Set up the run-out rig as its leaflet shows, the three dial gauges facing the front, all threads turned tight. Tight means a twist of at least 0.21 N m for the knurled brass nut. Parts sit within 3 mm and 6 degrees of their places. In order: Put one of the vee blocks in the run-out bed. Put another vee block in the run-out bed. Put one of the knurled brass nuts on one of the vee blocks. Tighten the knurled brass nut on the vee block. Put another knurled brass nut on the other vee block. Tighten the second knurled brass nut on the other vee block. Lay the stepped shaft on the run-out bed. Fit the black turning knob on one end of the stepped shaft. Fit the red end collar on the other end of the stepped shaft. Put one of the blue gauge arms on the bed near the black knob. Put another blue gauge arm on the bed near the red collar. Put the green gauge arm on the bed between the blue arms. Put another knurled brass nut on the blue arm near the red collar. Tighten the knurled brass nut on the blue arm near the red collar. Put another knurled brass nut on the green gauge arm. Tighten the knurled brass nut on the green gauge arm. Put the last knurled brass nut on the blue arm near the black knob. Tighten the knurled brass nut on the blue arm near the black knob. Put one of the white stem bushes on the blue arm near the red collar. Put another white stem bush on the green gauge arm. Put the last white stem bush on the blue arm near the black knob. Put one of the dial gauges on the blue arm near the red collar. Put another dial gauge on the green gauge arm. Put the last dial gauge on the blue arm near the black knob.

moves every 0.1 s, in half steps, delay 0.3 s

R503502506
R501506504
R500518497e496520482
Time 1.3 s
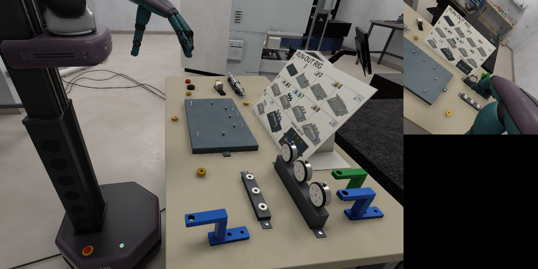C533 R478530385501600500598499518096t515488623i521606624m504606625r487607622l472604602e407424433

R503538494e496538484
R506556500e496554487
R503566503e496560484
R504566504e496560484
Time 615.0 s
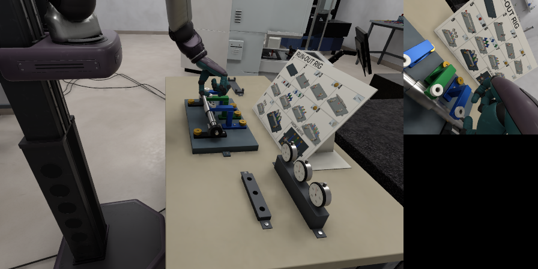C533 R512579430500596470599504513015t518526607i517568608m506543573r490539563l479538558e479453393

Rt500488514i500516515m499505523r500501501
Rt499475517i504529516m498527543r500501501
Rt500469512i506531509m499552545
Rt500474503i505518502m499556527
Rt498485499i504508499m502536507
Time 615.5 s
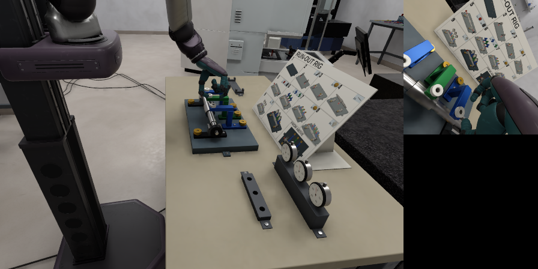C533 R512579430500596470599504513028t518519616i517579620m506544588r490540565l479538559e479452393

Ri502503499m502517500
hold
hold
R504476493501500499500t500512501i500486501m500488500
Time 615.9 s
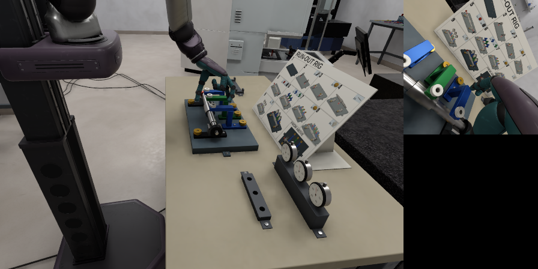C533 R512579430500596470599504513096t516489623i523604625m505602625r490540566l479538559e479453393

R517456480504500499500i500484501m500488500
R541456454507500499500t500515501i500487501m500489500e444460460
R565474430511500500500t500512500i500489500m500488500e451482442
R582494410514500500500t500513500i500488500m500488500e465504431
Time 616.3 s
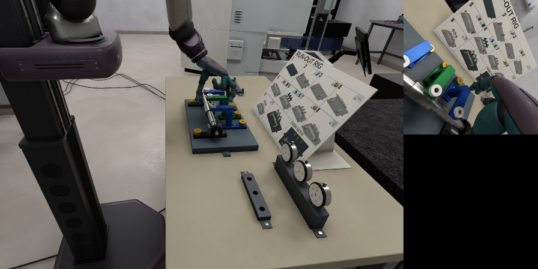C533 R514576429501596471599503513083t515497624i524593626m506596625r490540566l479538559e476449393

R590500403514500500500t500512500i500490500m500488500e473512436
R587502403516500499500t500511500i500488500m500488500
R588502404516500499500t500510500i500489500m500488500
R588500404516500499500t500509500i500494500m500493500
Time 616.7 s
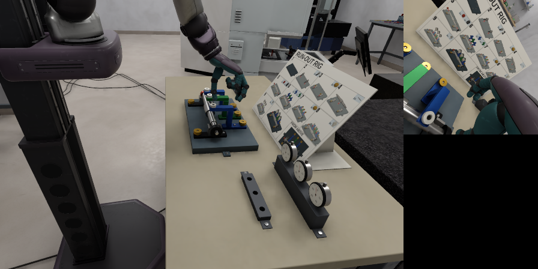C533 R524573418500597477599503513058t515510624i524581626m506584626r490540566l479538559e470446386

R588500404516500499500t500502500i500496500m500494500
R588500404516500499500t500503500
R585502404516500499500t500502499i500497499m500498499
R588502404516500499500t501517496i499491498m500492497r500500498l500501499
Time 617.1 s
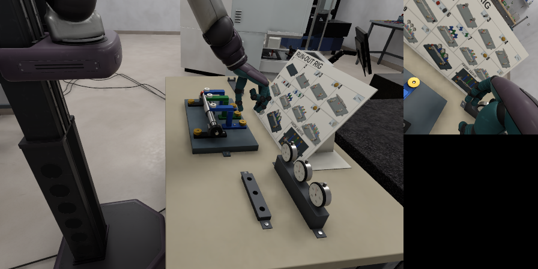C533 R540573402500599486599502513035t515522624i524571626m506572626r490540566l479538559e467449378

R584502408514500500500t500505499i500497499m500497499r499500500l500501500e568538551
R568512427511500500500t501513497i499494499m500493498r500501498l500501498e563548536
R545524449507500499500t499493502i501505501m500504502r500500502l500500501e552554513
R521524473e533544496
